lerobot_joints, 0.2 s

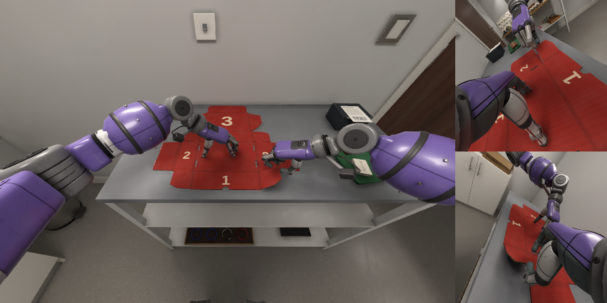R joints 77 64 -60 111 99 -46 -40, 463 -152 38, 7 19 -98, 33 92 20, 14, tips 16 25 108, 17 65 107, 6 44 75, -10 40 66. L joints 92 30 -68 80 91 -64 -46, 549 29 14, 2 -2 -100, -9 100 -2, 96, tips 14 12 123, 21 -99 126, 5 -100 123, -12 -103 122. Torso joints 384. Base. Head 0 48. Camera 177 -1 441, 67 0 -74, 0 -100 0
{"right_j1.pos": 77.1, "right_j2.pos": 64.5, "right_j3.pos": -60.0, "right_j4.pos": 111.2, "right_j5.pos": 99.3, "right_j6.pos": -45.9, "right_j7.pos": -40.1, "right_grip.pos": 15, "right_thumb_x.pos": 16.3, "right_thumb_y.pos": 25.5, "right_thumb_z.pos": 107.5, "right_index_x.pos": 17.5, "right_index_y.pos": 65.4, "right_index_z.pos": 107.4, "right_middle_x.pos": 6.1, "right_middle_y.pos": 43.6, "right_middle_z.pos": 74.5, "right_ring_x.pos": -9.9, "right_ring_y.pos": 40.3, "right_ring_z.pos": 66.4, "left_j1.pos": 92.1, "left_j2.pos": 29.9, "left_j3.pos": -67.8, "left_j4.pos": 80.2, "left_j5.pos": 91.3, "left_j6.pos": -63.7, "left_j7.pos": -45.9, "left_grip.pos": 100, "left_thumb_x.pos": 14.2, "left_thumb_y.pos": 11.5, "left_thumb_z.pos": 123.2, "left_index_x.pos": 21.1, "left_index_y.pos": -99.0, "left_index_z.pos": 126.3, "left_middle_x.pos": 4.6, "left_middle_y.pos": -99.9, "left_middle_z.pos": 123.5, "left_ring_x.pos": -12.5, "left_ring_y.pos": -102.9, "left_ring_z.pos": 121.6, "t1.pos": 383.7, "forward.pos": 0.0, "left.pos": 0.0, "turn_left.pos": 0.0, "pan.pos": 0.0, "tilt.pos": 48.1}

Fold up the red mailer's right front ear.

{"right_j1.pos": 79.6, "right_j2.pos": 61.9, "right_j3.pos": -60.3, "right_j4.pos": 113.0, "right_j5.pos": 95.7, "right_j6.pos": -47.1, "right_j7.pos": -33.6, "right_grip.pos": 10, "right_thumb_x.pos": 18.9, "right_thumb_y.pos": 30.5, "right_thumb_z.pos": 104.9, "right_index_x.pos": 17.0, "right_index_y.pos": 65.4, "right_index_z.pos": 107.2, "right_middle_x.pos": 6.1, "right_middle_y.pos": 43.7, "right_middle_z.pos": 74.6, "right_ring_x.pos": -9.9, "right_ring_y.pos": 40.3, "right_ring_z.pos": 66.5, "left_j1.pos": 91.5, "left_j2.pos": 29.1, "left_j3.pos": -68.7, "left_j4.pos": 78.4, "left_j5.pos": 90.7, "left_j6.pos": -63.8, "left_j7.pos": -46.7, "left_grip.pos": 85, "left_thumb_x.pos": 15.0, "left_thumb_y.pos": 5.0, "left_thumb_z.pos": 125.3, "left_index_x.pos": 21.1, "left_index_y.pos": -100.4, "left_index_z.pos": 125.6, "left_middle_x.pos": 4.1, "left_middle_y.pos": -100.4, "left_middle_z.pos": 125.3, "left_ring_x.pos": -12.6, "left_ring_y.pos": -102.9, "left_ring_z.pos": 121.5, "t1.pos": 383.2, "forward.pos": -0.2, "left.pos": 0.2, "turn_left.pos": 0.0, "pan.pos": 0.0, "tilt.pos": 48.1}
